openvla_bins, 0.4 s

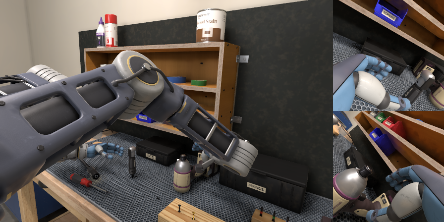R 113 164 703, -18 67 72, -20 -74 64, 64, tips 13 2 104, 18 78 106, 3 78 105, -10 77 102. L -204 170 815, 91 28 -31, -37 19 -91, 59, tips 13 -3 105, 18 -75 106, 3 -75 105, -10 -75 102. Camera 439, 3 -98 -22

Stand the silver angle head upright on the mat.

127 158 161 128 122 127 166 128 129 128 128 124 128 128 125 128 128 126 128 157 143 113 128 128 128 157 128 127 128 128 130 128 128 130 128 128 130 128
